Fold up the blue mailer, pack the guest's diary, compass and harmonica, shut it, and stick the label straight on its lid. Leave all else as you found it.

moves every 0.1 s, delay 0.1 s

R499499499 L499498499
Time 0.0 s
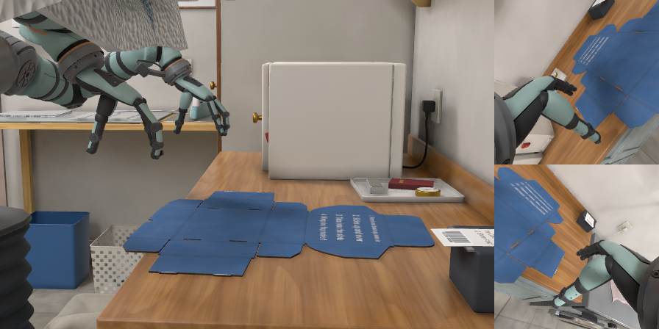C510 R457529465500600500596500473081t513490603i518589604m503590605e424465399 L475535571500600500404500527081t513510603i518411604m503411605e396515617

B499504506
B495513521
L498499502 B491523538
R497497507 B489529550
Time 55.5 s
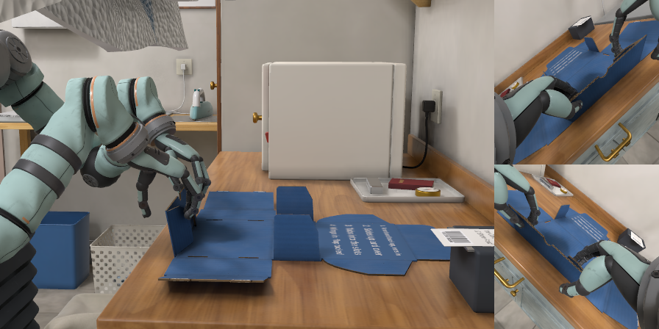C510 R470554482497596526599500511049t513509604i518570606m504571605e409559426 L471558518496597475402501521004t515454599i517436605m503439605e419557588

R513477501499491498500 Lt502474478m501517493
R516487497498486498500
R516494495498484497500
R516497495498483497500
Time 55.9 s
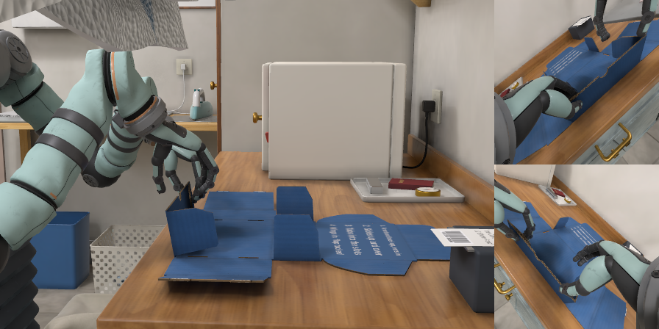C510 R476545482495597523597499524049t513509604i518570605m504571605e417553427 L471558518496597474402501521004t515454599i518436605m503439605e419557588

R516498495497482497500
R515498495497483497500e508493502
R515498495498483497500e508493504 L496502499
R515498496498483497500e509491503 L493501500
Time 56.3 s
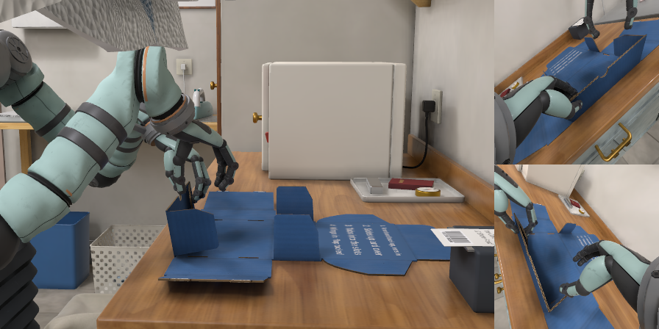C510 R483545480494598518587496550049t513509604i518570605m504571605e421549426 L471558518496597475402501521004t515454599i518436605m504439604e419557588

R515498495498483497500e510489503 L492503500
R515498495497483497500e511489504 L493505500
R514498496497483497500
R515498496498483497500
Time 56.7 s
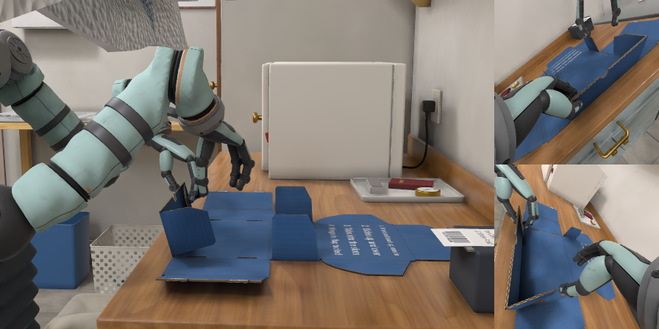C510 R490545477494599513570495571049t513509604i518570605m504571605e425544427 L469558518496597475402502521005t515454599i518435605m504437604e418557589

R515497495498483497500
R515498495497483497500
R515498495497483496500
R515498496497483496500
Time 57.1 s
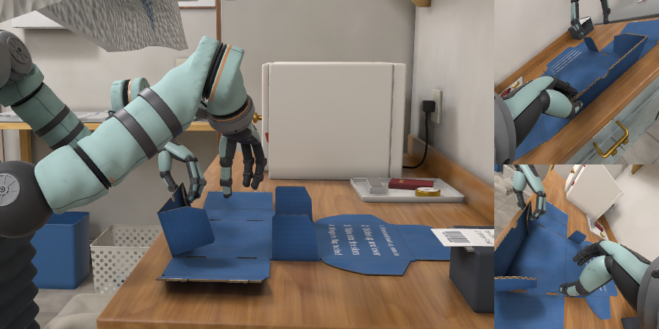C510 R497544475495600508549496587049t513509604i518570605m504571605e431537430 L468558518496597474402502521006t515454599i518435605m504437604e418558589

R515498496497484497500
R515498495497484497500
R515500495497483497500
R514504496497484497500
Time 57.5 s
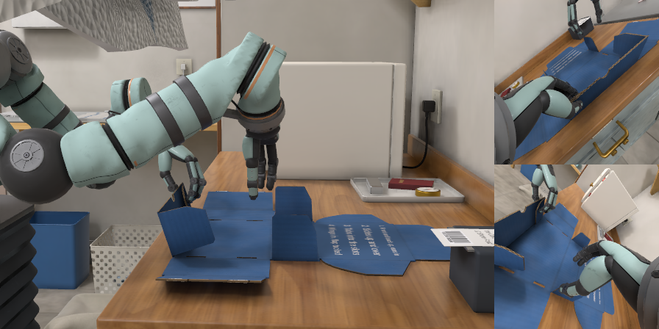C510 R505544473498600503524498597049t513509604i518570605m504571605e437527434 L468558518496597474402502521006t515454599i518435605m504437604e418558589

R509511497498489498500
R503517498499494498500
R500512499 L498504499
hold
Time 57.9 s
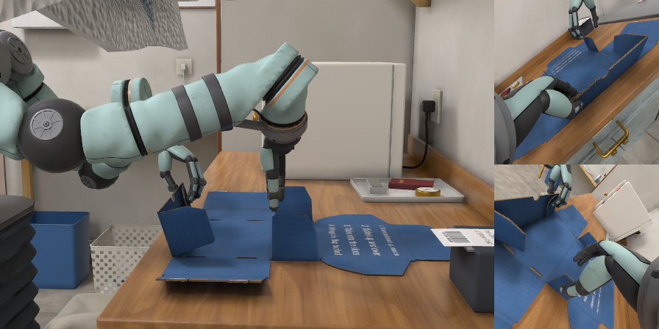C510 R509549472501600500506500600049t513509604i518570605m504571605e441521438 L468558518496597474402502521006t515454599i518435605m504437604e418558589

hold
hold
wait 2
R498498500
hold
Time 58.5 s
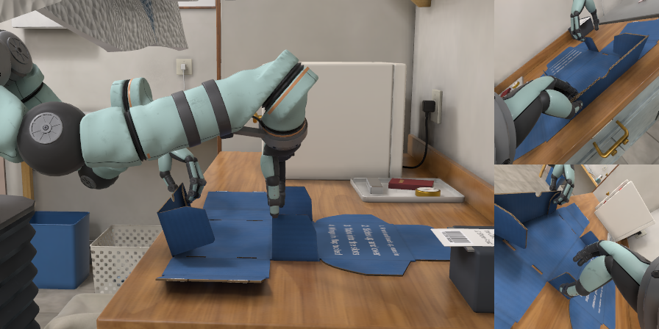C510 R510550472501600500506500600049t513509604i518570605m504571605e440521438 L468558518496597474402502521006t515454599i518435605m504437604e418558589

hold
R500505499t500503500i500497500m500497500
R502512499t500505500i500495500m500495500
R503514499t500505500i500495500m500495500
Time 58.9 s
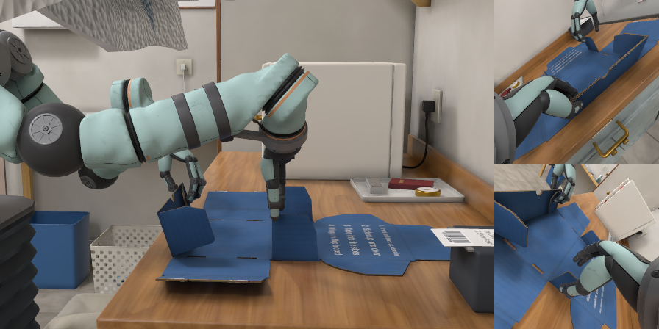C510 R510552472501600500506500600046t513510604i518569605m504569605e440522438 L468558518496597474402502521006t515454599i518435605m504437604e418558589

R503513499t500504500i500495500m500495500
R501508499t500504500i500495500m500495500
R499502500500501500500t500504500i500496500m500495500
R498499500t500504500i500496500m500495500
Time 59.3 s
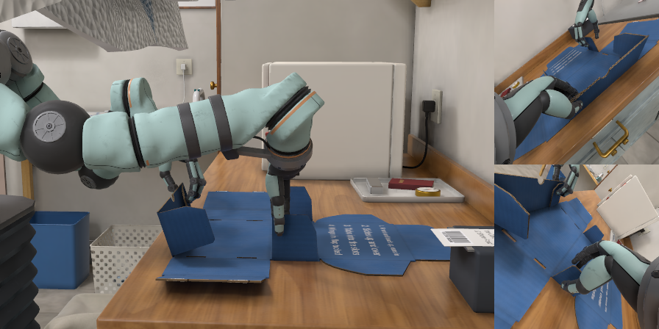C510 R511557471501600500506500600035t513515605i518562605m504563605e441521440 L468558518496597474402502521006t515454599i518435605m504437604e418558589

Rt500504500i500496500m500495500
Rt500504500i500496500m500495500
Rt500504500i500496500m500495500
Rt500504500i500496500m500495500
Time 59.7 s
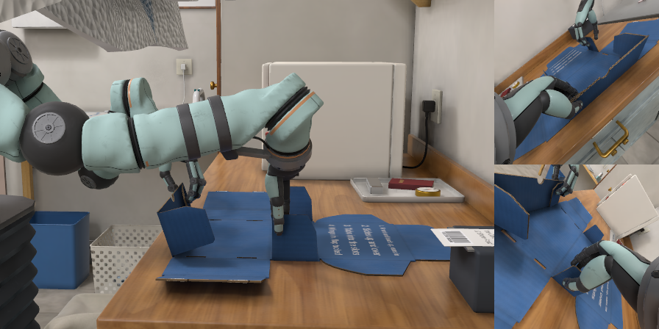C510 R511557471501600500507500600025t513520605i518557605m504557605e441521440 L468558518496597474402502521006t515454599i518435605m504437604e418558589

Rt500505500i500496500m500495500
Rt500505500i500496500m500495500
Rt500505500i500496500m500495500
Rt499505500i500496500m500495500
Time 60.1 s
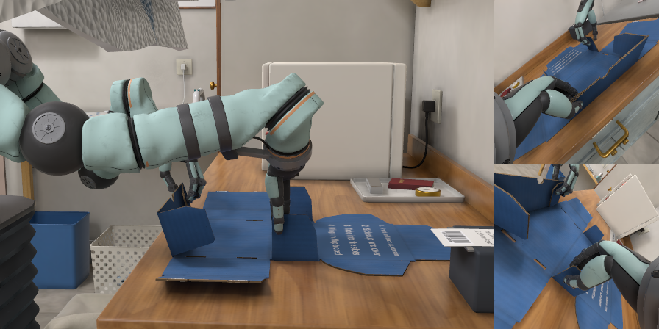C510 R511557471501600500507500600014t513525605i518553605m504551605e441521440 L468558518496597474402502521006t515454599i518435605m504437604e418558589

Rt499505500i500496500m500495500
Rt500505500i500496500m500495500
Rt500505500i500495500m500495500
Rt500505500i500495500
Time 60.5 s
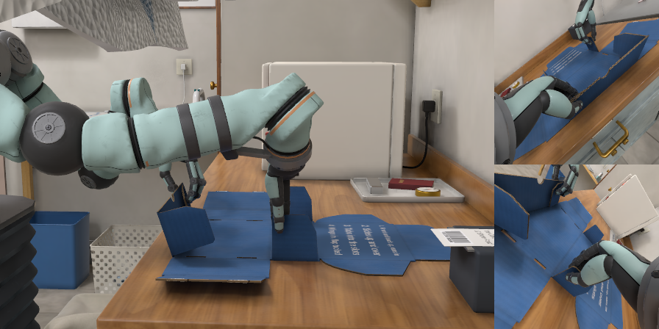C510 R511557471501600500507500600003t513530605i518548605m504545606e441521440 L468558518496597474402502521006t515454599i518435605m504437604e418558589

Rt500500499i500495500m500499499
Rt501508498i499497499m500496498
Rt502520492i499490495m500492496
Rt504531484i498484490m500489494
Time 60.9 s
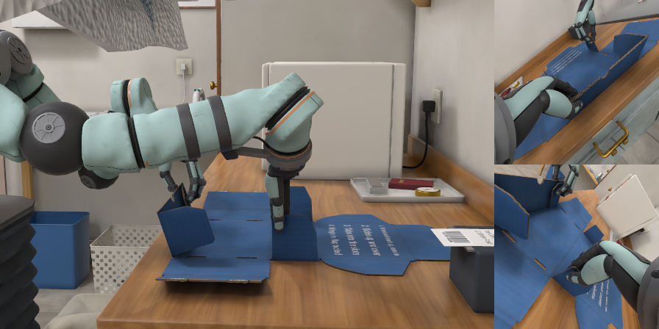C510 R511557471501600500507500600000t513532605i518544605m504544606e441521440 L468558518496597474402502521006t515454599i518435605m504437604e418558589

Rt504532482i499482489m501488493
R499499499m502487492
R498501497i498482490
R498504495500500498500
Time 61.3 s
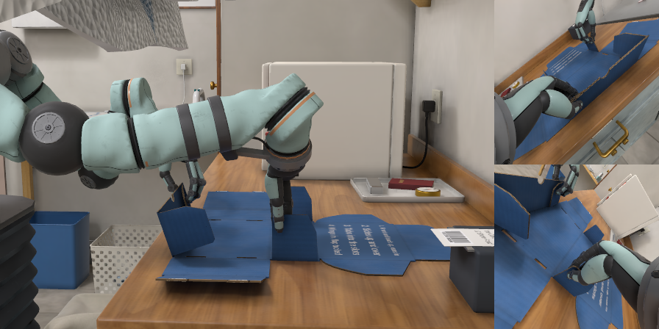C510 R511558471501600500507500600000t512534604i517543604m502543606e441521440 L468558518496597474402502521006t515454599i518435605m504437604e418558589

R495504496499500491500
R490503498498500485500
R488504499499500483500
R487504499499500482500e475538490
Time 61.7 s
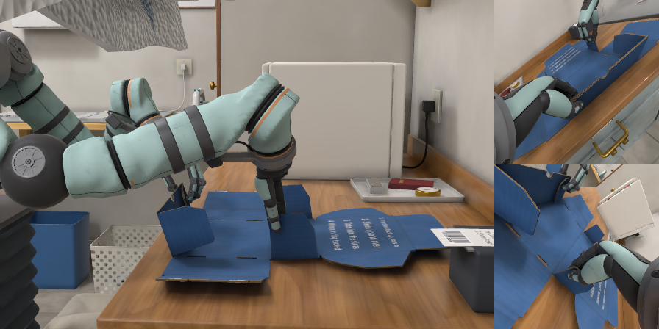C510 R510558470514599499506500600000t512534604i517543604m503544605e436531435 L468558518496597474402502521006t515454599i518435605m504437604e418558589

R487505499499500481500
R488505500499500481500
R489506500499500482500
R490507500499500484500
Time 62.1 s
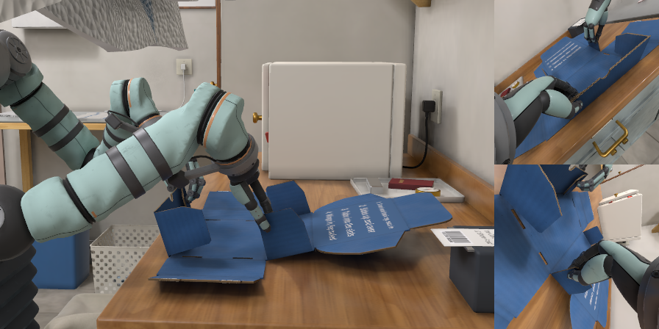C510 R506557470542591497507500600000t512534604i517543604m503544606e425546431 L468558518496597474402502521005t515454599i518436605m504437604e418558589

R494506500499500490500
R498505499
hold
hold
L502504499
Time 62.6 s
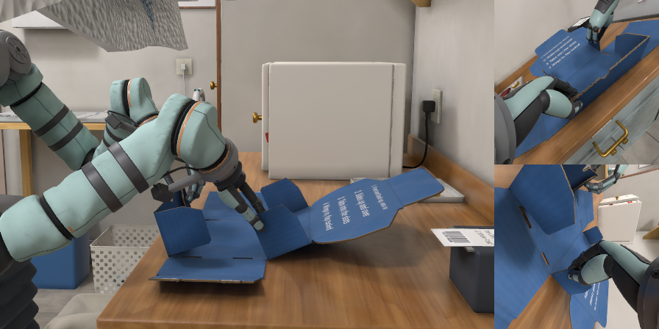C510 R504558471556583496507500600000t511534604i517543604m503544606e418552430 L468558518496597474402502521006t515454599i518436605m504437604e418558589

R499505498 L505504499
R494506498 L506504499
R489507498500501500500 L506504499
R487508498500502500500 L506504499
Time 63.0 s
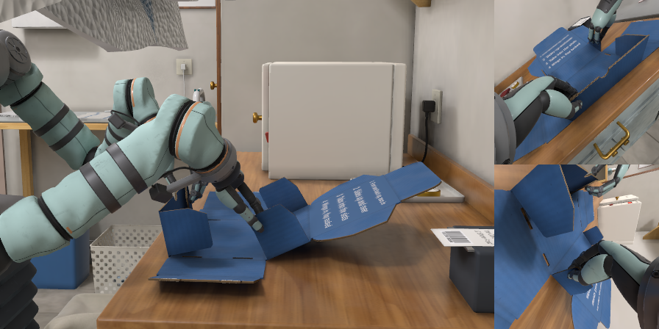C510 R502558471556583496507500600000t511534604i517543604m503544606e418553430 L470558518496597474402502522004t515453598i518436605m504438604e419557589

R487510498499501499500 L506504499t503475479i499519496m501517494
R487512499e485512502
R487514500500500500500
R489515500500500500500
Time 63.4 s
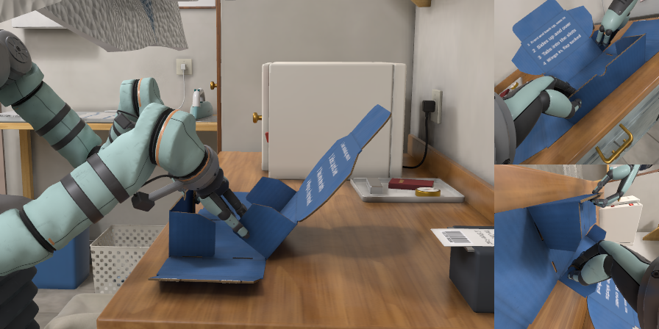C510 R497561470558581495508500600000t511534604i517544604m503544605e412558429 L472558518495597474402501522002t515451597i517435605m505438604e419556588

R492515500500500499500
R495514501
R497512502499500500500
R499508501 Lt502478481i500521495
